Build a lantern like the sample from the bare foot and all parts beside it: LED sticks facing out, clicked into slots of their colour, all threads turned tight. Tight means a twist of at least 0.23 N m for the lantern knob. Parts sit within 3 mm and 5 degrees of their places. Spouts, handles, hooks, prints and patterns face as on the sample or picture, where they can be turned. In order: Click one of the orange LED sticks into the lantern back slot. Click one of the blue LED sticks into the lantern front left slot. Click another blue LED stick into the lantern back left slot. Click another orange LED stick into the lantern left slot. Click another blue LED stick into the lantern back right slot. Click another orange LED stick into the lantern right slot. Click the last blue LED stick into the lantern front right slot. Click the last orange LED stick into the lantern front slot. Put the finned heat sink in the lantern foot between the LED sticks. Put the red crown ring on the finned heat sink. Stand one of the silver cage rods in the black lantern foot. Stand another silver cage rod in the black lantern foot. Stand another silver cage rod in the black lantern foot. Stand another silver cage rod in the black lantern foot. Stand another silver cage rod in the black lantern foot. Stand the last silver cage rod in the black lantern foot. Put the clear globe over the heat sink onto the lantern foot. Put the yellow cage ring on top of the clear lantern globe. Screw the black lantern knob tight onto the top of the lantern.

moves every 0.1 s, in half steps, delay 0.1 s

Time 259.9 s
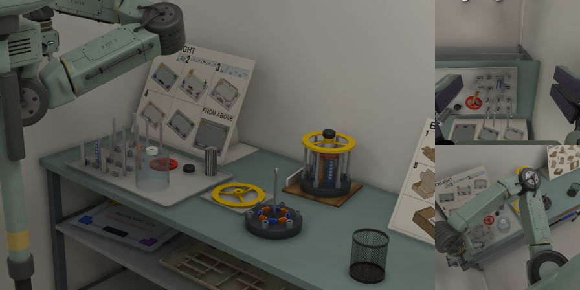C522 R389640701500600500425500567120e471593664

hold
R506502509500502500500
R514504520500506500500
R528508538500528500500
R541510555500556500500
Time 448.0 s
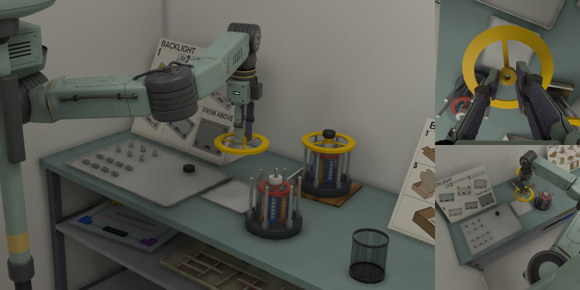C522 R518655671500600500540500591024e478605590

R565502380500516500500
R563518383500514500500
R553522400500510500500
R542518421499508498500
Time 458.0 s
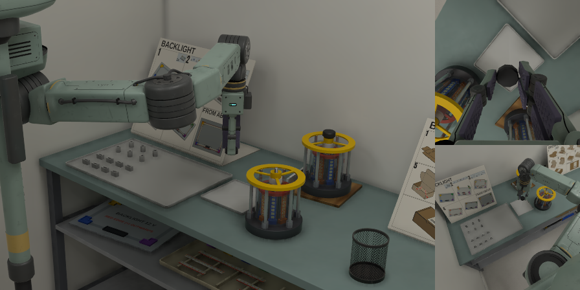C522 R517664665500600500489500599032e477611586

R576448393497462499500
R572452399499464498500
R571456401500468500500
R559476415500476500500
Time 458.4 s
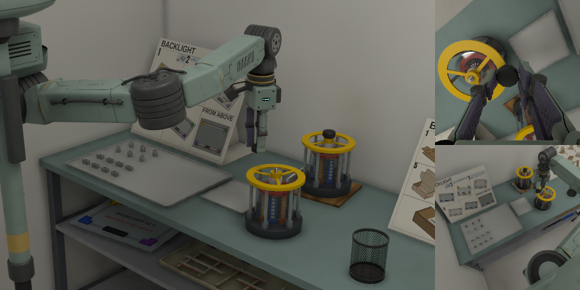C522 R532654645500600501466499594032e473608578

R545498435497486499500
R530518460497494499500
R513524484
R504518499
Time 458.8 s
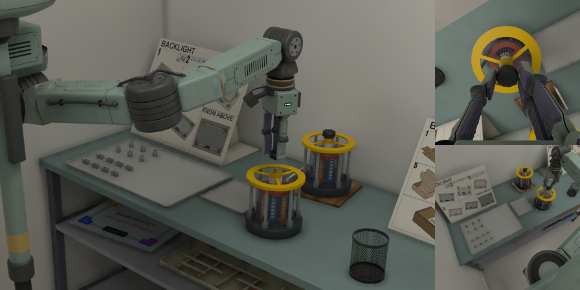C522 R537657637500600500462500592032e472609576

hold
hold
hold
R499510498
R497518499
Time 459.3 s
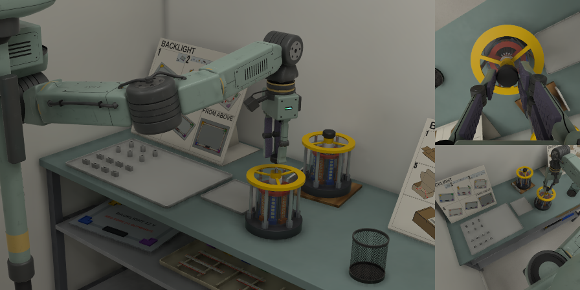C522 R537658637500600500462500592032e472610576

R499522498
R500516500
R500514500
R500514500
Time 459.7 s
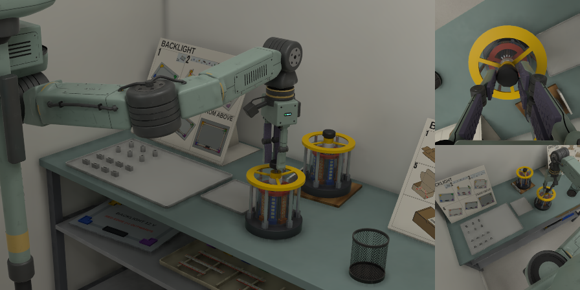C522 R536662637500600500462500593032e472611575

hold
hold
R501504502502524499500
R501504502502552499500
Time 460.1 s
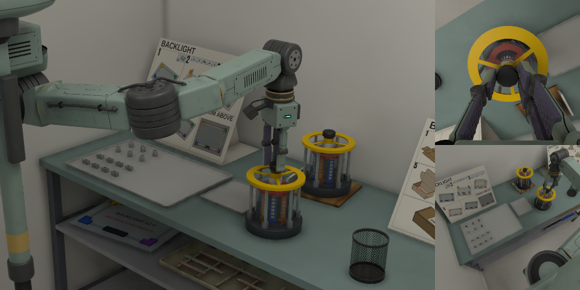C522 R536663637500600500467500594032e472612575

R501504502502580499500
R501504502502598499500
R501504502502612499500
R501504502502614499500
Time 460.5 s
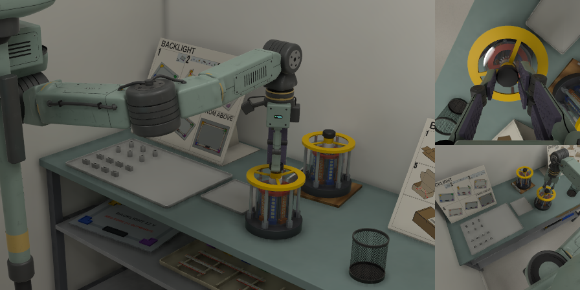C522 R536663637500600500530500595032e471610575

R503504501501614497500e499502498
R501504502501616497500
R500504500501614497500
R500504500501614497500
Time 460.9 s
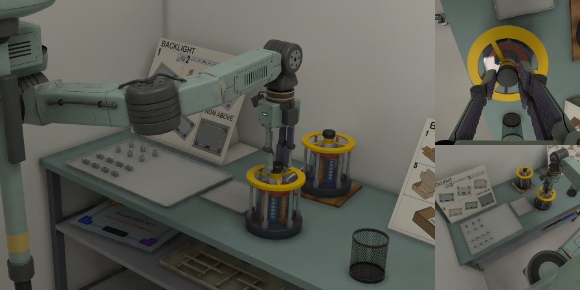C522 R537663637499600500594501535032e471609576

R500504500501612497500
R500504500501612497500
R500504500501612497500
R500504500499616498500
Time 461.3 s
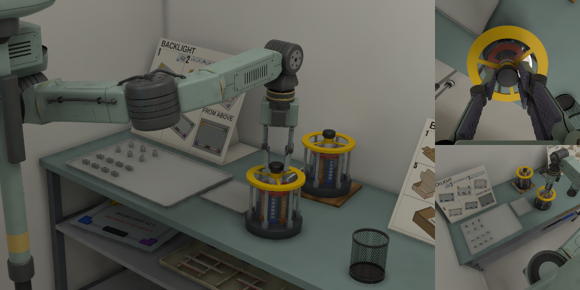C522 R537663637500600501591501459032e471607576

R500504500499614498500
R498504501499616498500
R498504501499612498500
R498504501500612500500
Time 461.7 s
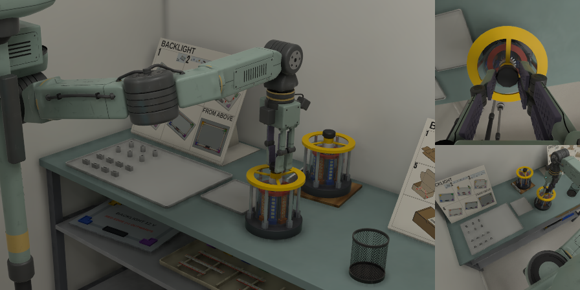C522 R537663637500600501544501410032e470605575

R498504501498616501500
R498504501498612501500
R498504501500614500500
R498504501500612500500
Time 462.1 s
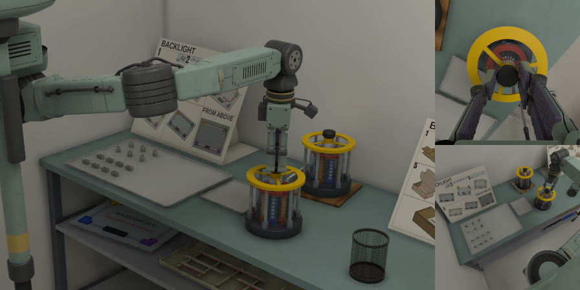C522 R537663637500600500457500410032e470601576

R498504501500614500500
R497504503500614500500
R497504503500612500500
R499504503502616499500
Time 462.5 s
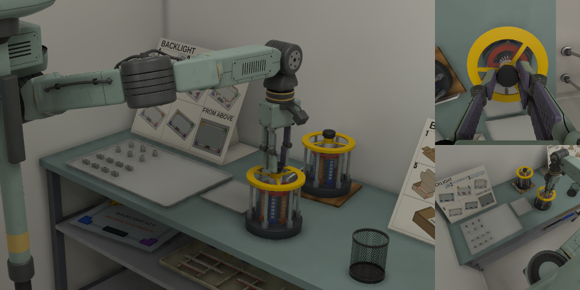C522 R537663637500600500409500459032e469597577

R499504503502612499500
R499504503502610499500
R500504504502594499500
R500504504502574499500
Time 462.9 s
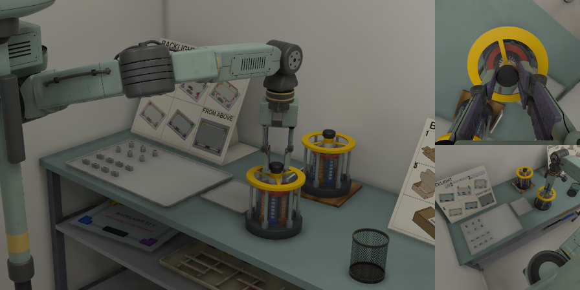C522 R537663637500600500407500536032e468593578

R500504504500542500500
hold
hold
hold
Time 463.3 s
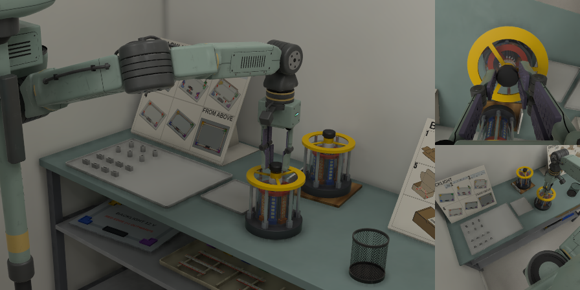C522 R537663637500600500412500547032e468592579

R500500500
hold
hold
hold
R501500502500500500510
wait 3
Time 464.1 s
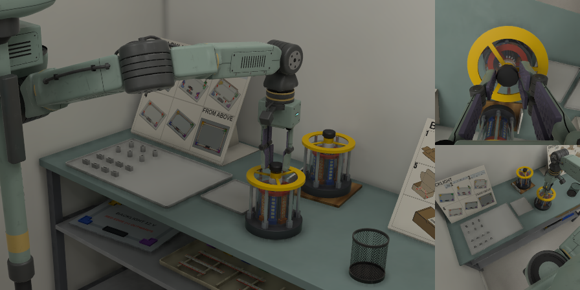C522 R537663637500600500412500547042e468592579

R500502500500492500500
R500502500500470500500
R499504503500444500500
R499502503500418500500
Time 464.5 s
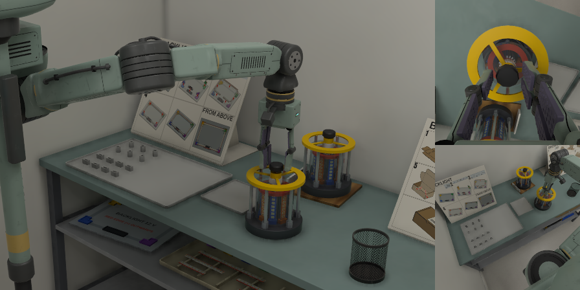C522 R537663637500600500406500535042e469593579

R500502500500400500500
R502500499500394500500
R500500500500392500500
R500500500500392500500
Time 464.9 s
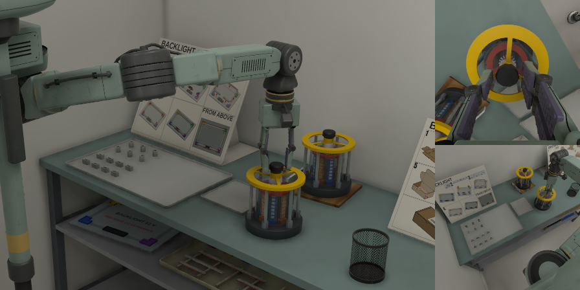C522 R537663637500600500406500466042e469597577

R500500500500394500500
R499500498500390500500
R500500500500390500500
R500500500500392500500
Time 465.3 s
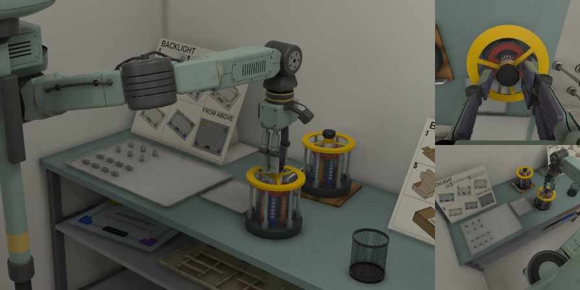C522 R536663637500600500456500410042e470600576

R500500500498394501500
R500502500498392501500
R500500500500392500500
R500500500500392500500
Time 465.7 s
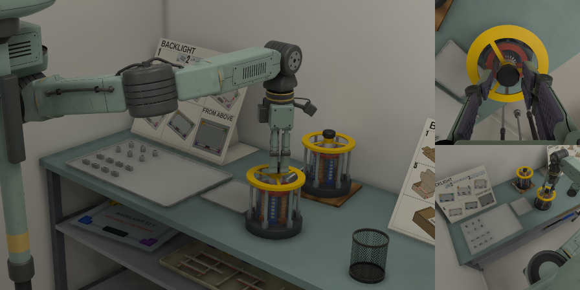C522 R537663637500600500538500408042e470603576

R500500500500390500500
R500502500500392500500
R500500500500392500500
R500500500498392501500
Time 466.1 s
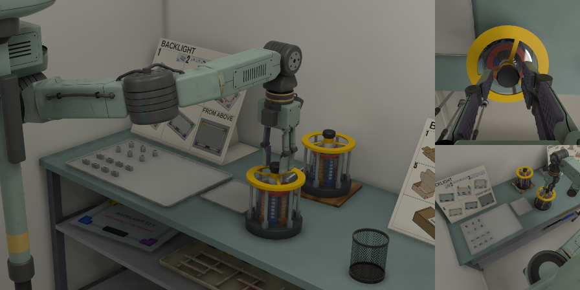C522 R537663637500600500588500452042e471606575

R500500500498390501500
R500500500500392500500
R500500500500392500500
R500500500500392500500
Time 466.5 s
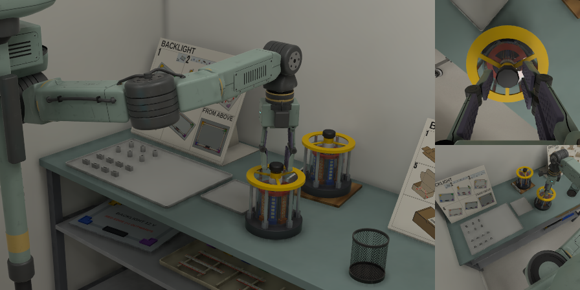C522 R537663637500600500597500526042e471608575

R500500500498390501500
R500500500498390501500
R500500500498390501500
R500500500500390500500
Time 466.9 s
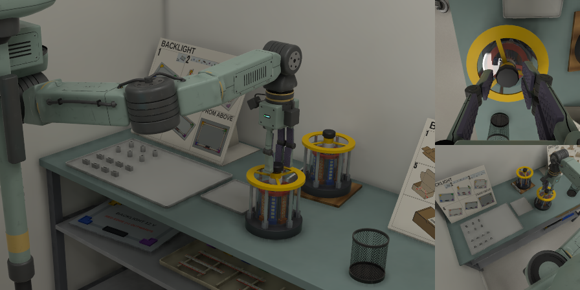C522 R536663637500600500551500586042e471610575

R500500500500394500500
R500500500500394500500
R500500500498400501500
R500500500498418501500e503510503
